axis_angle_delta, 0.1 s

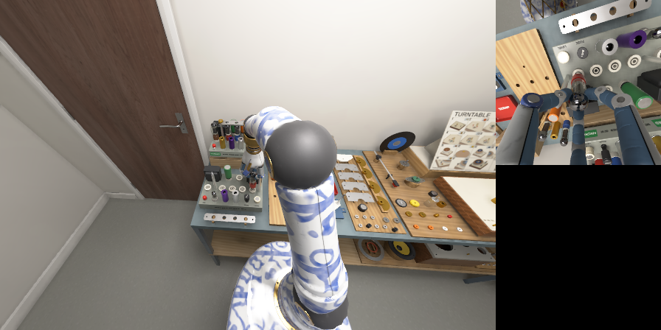R 472 157 1048, 0 -1 -100, 71 71 0, 21, tips 0 -19 145, 17 10 146, -15 9 146. Base. Head 3 48. Camera 19 155 1612, 67 4 -74, 5 -100 0

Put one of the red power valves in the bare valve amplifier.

position: -0.1 0.0 -0.7; gripper: 0.7; thumb: 0.0 2.7 -1.7; index: -3.3 -1.9 -2.6; middle: 3.1 -1.9 -2.6
base: 0.0 0.0 0.0
